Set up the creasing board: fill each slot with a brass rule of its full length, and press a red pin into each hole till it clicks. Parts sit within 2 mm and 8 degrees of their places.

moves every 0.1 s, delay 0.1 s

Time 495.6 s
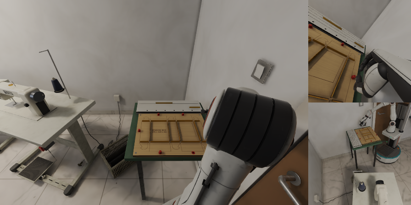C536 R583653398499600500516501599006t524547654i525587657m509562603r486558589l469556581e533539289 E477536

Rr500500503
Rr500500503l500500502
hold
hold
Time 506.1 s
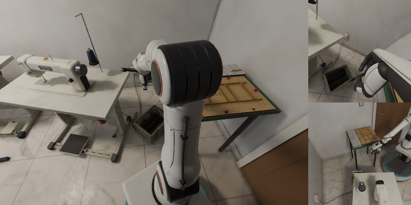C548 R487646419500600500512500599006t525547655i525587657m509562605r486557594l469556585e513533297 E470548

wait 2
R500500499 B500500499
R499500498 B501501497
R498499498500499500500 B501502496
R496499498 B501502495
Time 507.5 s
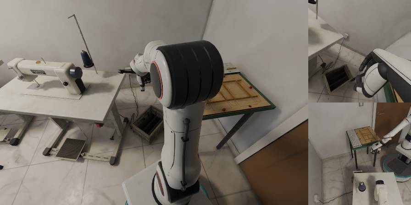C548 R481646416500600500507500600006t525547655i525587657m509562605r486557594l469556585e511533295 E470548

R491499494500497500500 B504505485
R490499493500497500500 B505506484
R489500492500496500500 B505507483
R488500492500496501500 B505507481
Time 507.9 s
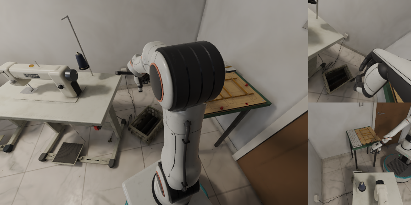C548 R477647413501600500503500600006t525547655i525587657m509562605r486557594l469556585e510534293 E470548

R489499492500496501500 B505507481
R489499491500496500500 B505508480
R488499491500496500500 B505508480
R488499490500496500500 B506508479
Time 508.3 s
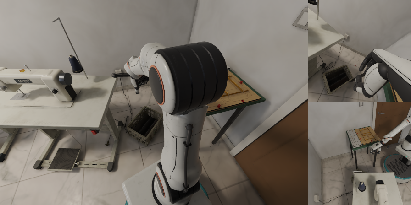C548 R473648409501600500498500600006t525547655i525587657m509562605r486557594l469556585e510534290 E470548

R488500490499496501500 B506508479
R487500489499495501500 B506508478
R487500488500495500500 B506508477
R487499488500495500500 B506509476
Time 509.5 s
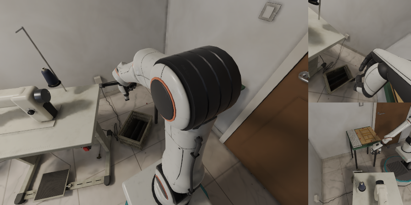C547 R450643396501600501476500597006t525547655i525587657m509562605r486557594l469556585e506528285 E470548

R489500486499495500500 B506509475
R490499485500495500500 B506509476
R490499485500495501500 B506509476
R490500486500495501500 B507509477
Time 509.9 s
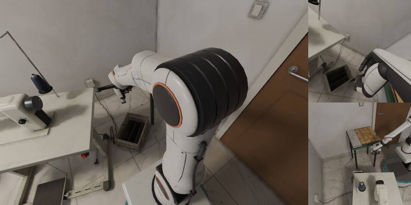C548 R450645391501600501467500595006t525547655i525587657m509562605r486557594l469556585e513530284 E470548

R491501486499495500500 B507509477
R491500486499495500500 B506508478
R491499486500496500500 B506508478
R492499486500496501500 B506508479
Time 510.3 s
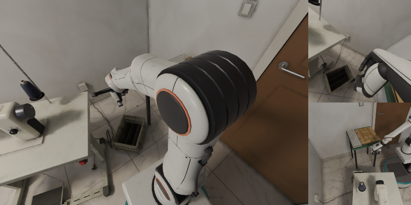C548 R446646382501600500459500591006t525547655i525587657m509562605r486557594l469556585e516530280 E470548

R492499486499496501500 B506508479
R493500487499496500500 B505507480
R494499487500496500500 B505507480
R494500488500496500500 B505507481
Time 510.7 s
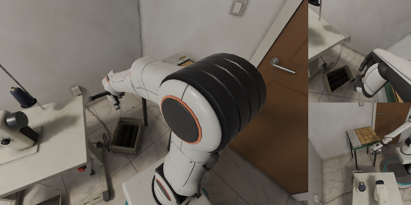C548 R442647378501600500455500589006t525547655i525587657m509562605r486557594l469556585e516531278 E470548

R494500488500496500500 B505507482
R495500488499496500500 B504507483
R496499489499497501500 B504506484
R496499490500497501500 B504506485
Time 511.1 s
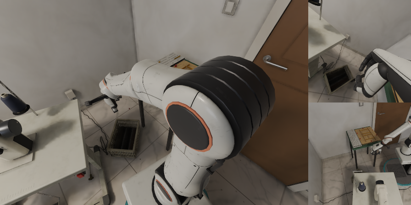C548 R441647371501600500449500586006t525547655i525587657m509562605r486557594l469556585e520531275 E470548

R496500491500497500500 B504505487
R496500491499498500500 B503505488
R497500492499498500500 B503504488
R498499493500498500500 B503504489
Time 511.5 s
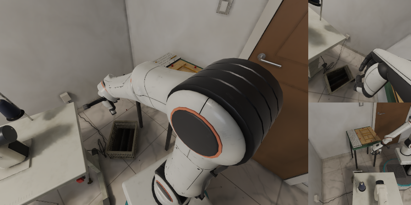C548 R440644374500600500446500584006t525547655i525587657m509562605r486557594l469556585e521528281 E470548

R498499494500498500500 B503503491
R498499494500498500500 B502503492
R499500495 B502503493
R499500496500499501500 B501503494
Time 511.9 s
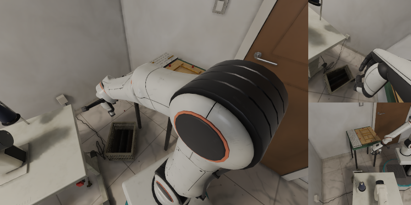C548 R441646365501600500444500583006t525547655i525587657m509562605r486557594l469556585e524531273 E470548

R499500497 B501502495
R500499498500499500500
R501499499 B501500498
hold
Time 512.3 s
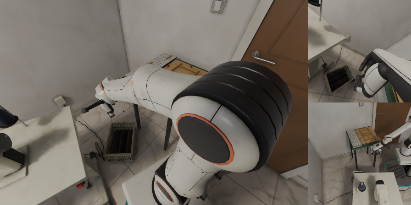C548 R435650362500600501441500581006t525547655i525587657m509562605r486557594l469556585e521535272 E470548

hold
hold
hold
R501501500
R501505500e500505500
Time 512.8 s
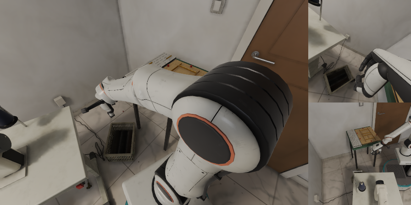C548 R435650362500600500441500581006t525547655i525587657m509562605r486557594l469556585e521535272 E470548

R500509500e500510500
R500512500e501514499
R501514500e501516499
R501518500e501519499
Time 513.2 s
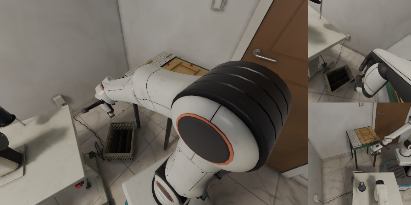C548 R436647362500600500441500581006t525547655i525587657m509562605r486557594l469556585e522531272 E470548

R501521500e500520500
R500523500e499520501
R500525500e498520502
R501524499e499521501
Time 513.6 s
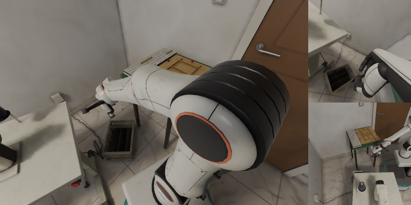C548 R436648365500600500443500582006t525547655i525587657m509562605r486557594l469556585e519530274 E470548

R501519500e501520499
R501518500e501520499
R500519500e500520500
R500520500e500520500
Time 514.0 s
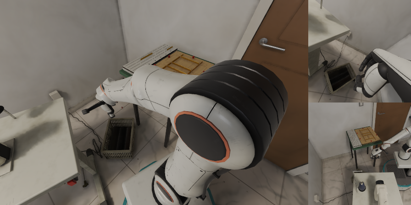C549 R436652363500600500442500582006t525547655i525587657m509562605r486557594l469556585e520534273 E470548

R501521500e500521500
R501519500e501521499
R501520500e501521499
R500519500e501520499
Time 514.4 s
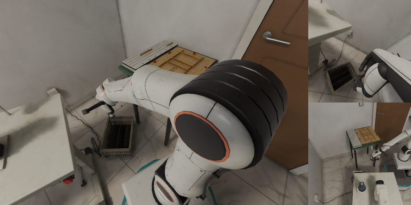C548 R437650363500600500441500581006t525547655i525587657m509562605r486557594l469556585e522533274 E470548

R500520500e500520500
R501520500e500520500
R501519500e500520499
R501521500e500521500
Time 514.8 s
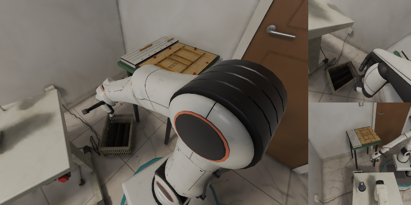C548 R432648363500600500442500581006t525547655i525587657m509562605r486557594l469556585e516529273 E470548

R500520500e500521500
R500519500e501520499
R500520500e500521500
R501519500e501521499
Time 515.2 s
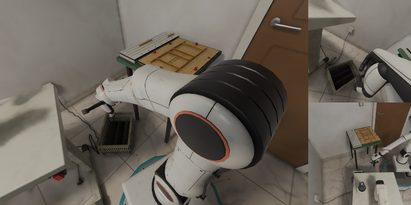C548 R435649364500600500441500581006t525547655i525587657m509562605r486557594l469556585e520530275 E470548

R501520499e501521499
R501521500e500521500
R500520500e500520500
R500519500e500520500
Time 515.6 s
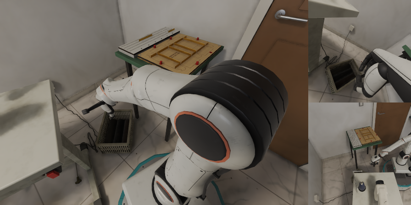C548 R438653363500600500442500581006t525547655i525587657m509562605r486557594l469556585e522536273 E470548

R501520500e500520500
R501521500e500521500
R500519500e500521500
R500520500e500521500
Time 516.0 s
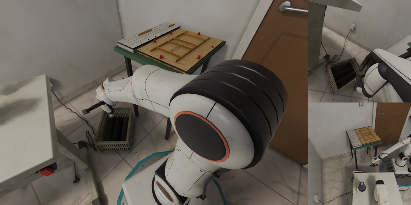C548 R435649365500600500442500581006t525547655i525587657m509562605r486557594l469556585e520530276 E470548

R501521500e500521500
R501521500e500521500
R500519500e500520499
R500519500e501521499
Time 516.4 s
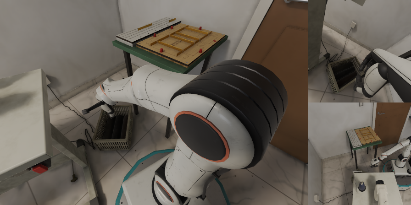C548 R434651358500600500443500582006t525547655i525587657m509562605r486557594l469556585e517532268 E470548

R501519500e501521499
R501519500e501521499
R500517500e501521498
R500514500e502519498
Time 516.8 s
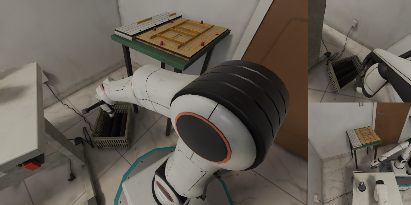C548 R435652363500600500441500581006t525547655i525587657m509562605r486557594l469556585e521535275 E470548

R500509500e501513499
R501506499e500507500
R501503499e500503500
hold
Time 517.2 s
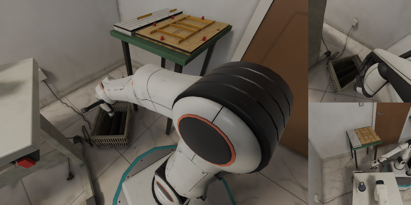C548 R434644362500600500441500581006t525547655i525587657m509562605r486557594l469556585e520528273 E470548

hold
hold
Rt509504502i499505502m500500503
Rt540523501i497532513m499502528r500495511l501499504
R500500500t561547488i502577507m495550568r496521558l498504531
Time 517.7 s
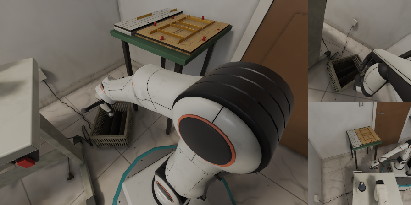C548 R434644362500600500441500581005t531549656i525590659m509562608r486557594l470555585e520528272 E470548

Rt555566468i507600482m495626555r489588574l487542560
Rt522572453i513573474m499647505r490638536l475604541
Rt490558458i512536476r494616490l476607505
Rt485531478i507512488l485567479
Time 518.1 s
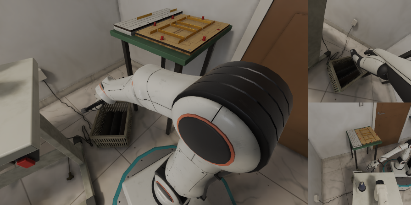C548 R434644362500600500441500581048t596628618i533695647m505699662r475668666l451630648e520528273 E470548

Rt489510495i503506493m501509491r500515488l498520485
Rt495501502r499511489l499509491
Rt497501501 E512499
Rl499504496 E537495
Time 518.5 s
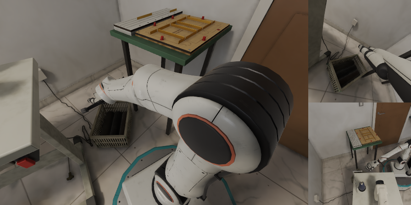C548 R434644362500600500441500581042t579647607i538703638m506718645r475704640l444674622e520528273 E471548

Rt501500499 E564491
Rt502500499 E580489
Rt500500499 E573490
E547494
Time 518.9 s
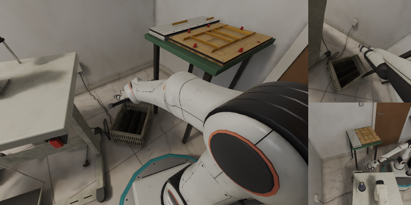C546 R465643374500600500460500592042t581647606i538703638m506718645r475706638l443675621e529527268 E485546

Rt501500500
Rt498501500
hold
hold
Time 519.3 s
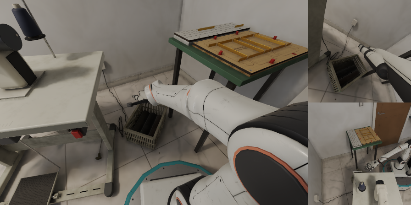C545 R496648379500600500476500597042t579648605i538703638m506718645r475706638l443675621e542532264 E492545

Rt499500500
hold
B501500500
B508498500
B521496499
B535493498
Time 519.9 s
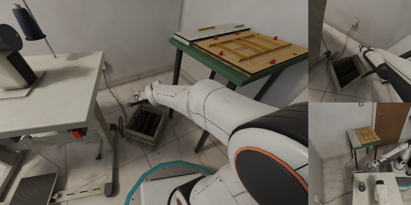C545 R496647381500600501476499597042t579648605i538703638m506718645r475706638l443675621e542532268 E492545

B546491498
B553489498
B557488498
B559487498
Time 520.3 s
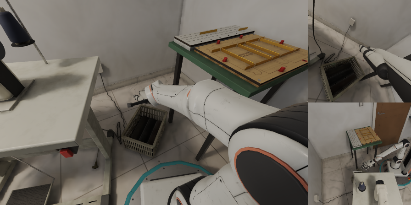C544 R492646382500600501476500597042t579648605i538703638m506718645r475706638l443675621e538531267 E492545

B555488498
B549490499
B539492499
B528494499
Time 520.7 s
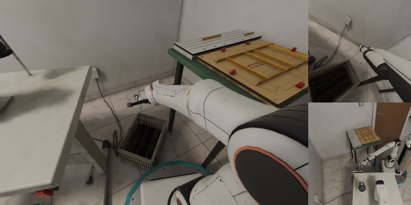C545 R487644378500600500477500597042t579648605i538703638m506718645r475706638l443675621e531529262 E492545

B514497499
hold
hold
hold
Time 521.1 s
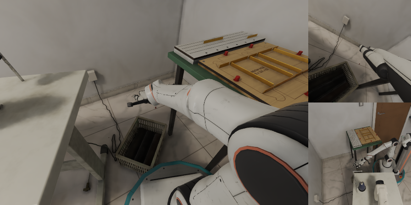C545 R488648376500600500475500597042t579648605i538703638m506718645r475706638l443675621e535533261 E492545

hold
Rt502499500i500499502m500498502r500498502l501499501
Rt503493503i498495506m499487513r503487513l504493508
Ri498494507m499487513l506497505
